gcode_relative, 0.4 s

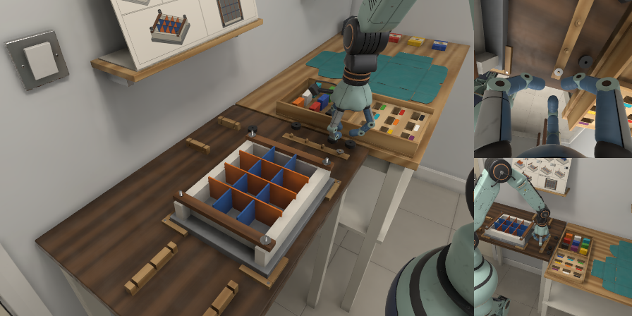R 299 -300 79, 1 0 -100, -22 -98 0, 28, tips 0 -22 133, 19 11 133, -19 11 132. Base. Camera 115 436 554, 46 -65 -61, -82 -57 -2

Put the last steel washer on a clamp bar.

G91 G1 X0.9 Y-13.9 Z-37.8 A0.1 B0.3 C0.0 S28.0
